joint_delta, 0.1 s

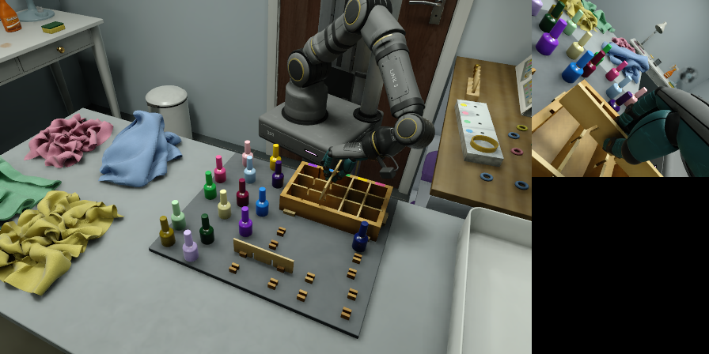R joints -79 38 -23 89 -22 91 138, 322 267 878, 6 -22 -97, 26 -94 22, 1, tips 13 32 104, 18 46 105, 4 46 105. Torso joints 472. Base. Camera 948 589 1439, -59 -50 -64, -65 76 1

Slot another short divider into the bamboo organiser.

R510509504492507502484499t500503499i499497500m499499500 B500500500
